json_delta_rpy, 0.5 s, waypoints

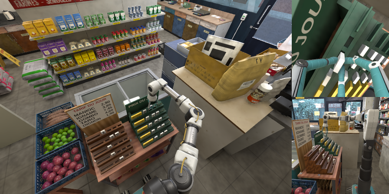R 601 -435 252, 8 1 -100, -100 0 -8, 9, tips 0 -12 200, 8 7 201, -7 7 200. Base. Camera 46 -52 1187, 56 -33 -76, -51 -86 0

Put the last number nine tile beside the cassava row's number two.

{"arm": {"position": {"x": 0.6, "y": -0.3, "z": -6.1}, "rotation": {"roll": -0.1, "pitch": -0.3, "yaw": 0.0}, "grip": 0.00, "thumb": {"thumb_x": 0.0, "thumb_y": 17.3, "thumb_z": -5.9}, "index": {"index_x": -8.7, "index_y": -11.9, "index_z": -4.7}, "middle": {"middle_x": 11.2, "middle_y": -12.7, "middle_z": -5.8}}, "base": {"forward": 0.1, "left": 0.0, "turn_left": 0.0}}
